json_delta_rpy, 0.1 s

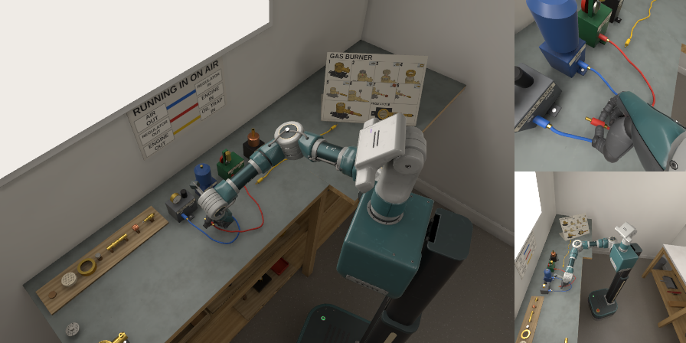R 586 -10 32, 34 33 -88, -24 -88 -42, 2, tips 17 34 106, 19 56 108, 7 45 62, -11 44 56, -22 42 51. Base. Camera 74 571 1227, 30 -56 -77, -89 -45 -3

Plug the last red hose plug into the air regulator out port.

{"arm": {"position": {"x": 7.8, "y": -2.9, "z": -2.2}, "rotation": {"roll": -0.1, "pitch": 0.2, "yaw": -0.6}, "grip": 0.00}}
